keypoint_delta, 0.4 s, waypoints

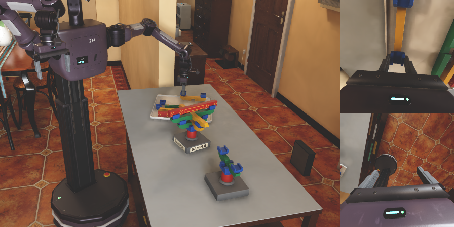R -455 481 1262, 1 100 0, -73 1 -68, 110. L 114 913 2078, 0 100 0, -12 0 -99, 37. Base. Camera 977, 1 46 89, 100 -2 0

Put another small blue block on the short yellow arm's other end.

R500500500 L502510500501500510499499490 B500500500
